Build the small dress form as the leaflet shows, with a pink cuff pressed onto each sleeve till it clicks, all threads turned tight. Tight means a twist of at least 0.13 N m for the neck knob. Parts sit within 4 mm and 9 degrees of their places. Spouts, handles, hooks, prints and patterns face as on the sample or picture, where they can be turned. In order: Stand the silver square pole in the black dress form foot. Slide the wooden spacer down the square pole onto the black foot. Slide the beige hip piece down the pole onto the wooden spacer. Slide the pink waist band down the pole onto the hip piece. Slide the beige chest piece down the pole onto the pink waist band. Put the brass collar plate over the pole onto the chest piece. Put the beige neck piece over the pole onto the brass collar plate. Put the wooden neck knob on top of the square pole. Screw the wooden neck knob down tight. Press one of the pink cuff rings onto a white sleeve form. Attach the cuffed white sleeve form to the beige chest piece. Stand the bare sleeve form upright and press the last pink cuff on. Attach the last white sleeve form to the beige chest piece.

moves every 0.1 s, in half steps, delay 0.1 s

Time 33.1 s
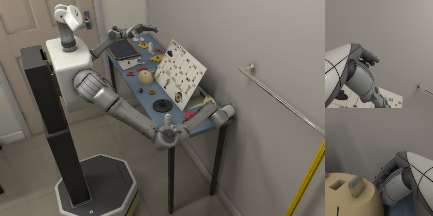C540 R583765571482565574591483537002t516537633i524553633m506557634r489544566e498726475 L477682646571516432433543440104t509510633i525388635m506387635r489387631e359742672

R493492516501484521500m501508502
R496496512501488513500m501508502
R498502508500490507500m501509502
R500506507t500499500
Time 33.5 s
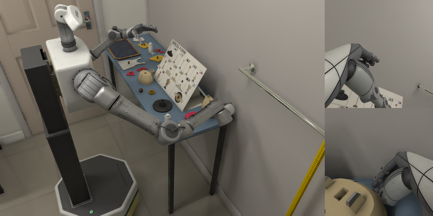C540 R581765573467560572589495545000t517539632i524553633m506558634r489544566e501723481 L477682646571516432433543440104t509510633i525388635m506387635r489387631e359742672

R500504504m500510502
hold
Rm500510503
Rm500510503
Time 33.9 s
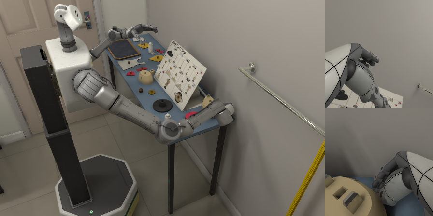C540 R581765574465560572588495546001t517539632i524553633m506558634r489544566e501723482 L477682646571516432433543440104t509510633i525388635m506387635r489387631e359742672

Rm500510503
R509494495t500501500
R512488486t500502500
R519476473t500503500m499510503
R522462459m499511503
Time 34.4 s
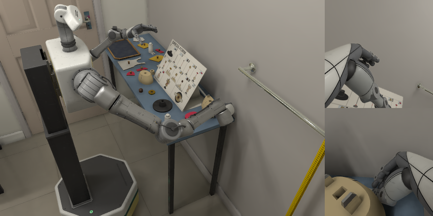C540 R581765573464560571588496547000t517539632i524553633m506558634r489544566e502723482 L477682647572516432433543439104t509510633i525388635m506387635r489387631e359742672

R525448448
R522438443500502500500m500511503e513462464
R512432446492506498500e506458443
R496430454484510496500e499458431
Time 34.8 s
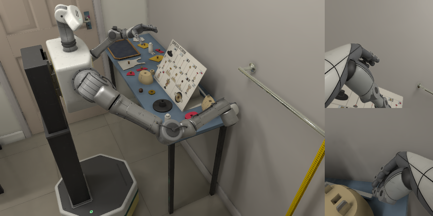C540 R585757564465560571588496547000t517541632i525553633m506561636r489544566e503718475 L477682646571516432433543440104t509510633i525388635m506387635r489387631e359742672

R476438468478514494500e493454425
R461446481473516493500t500499501i500504501m501497498r500500502
R454452493472518491500t500498502i501508502m501495498r500500504
R452456498473520493500t499498501i501508502r500500504
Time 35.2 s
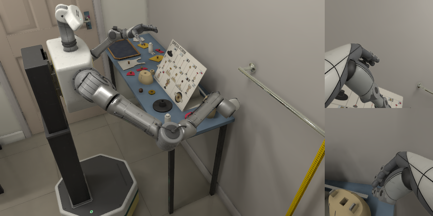C540 R582745557474572564592499538005t517540633i525554633m506568637r489544566e502708459 L477682646571516432433543440104t509510633i525388635m506387635r489387631e359742672

R449468500476518495500t500498501m500498499r500500503
R447478501481514495500i500503500
R455492503489508497500i500502500r500500501
R469500502
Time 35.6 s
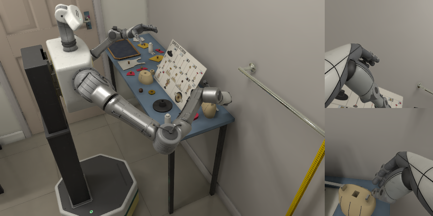C540 R572739556486584553597500526009t516538634i526562635m507564635r489544571e499705452 L477682646571516432433543440104t509510633i525388635m506387635r489387631e359742672

R482504501
hold
hold
hold
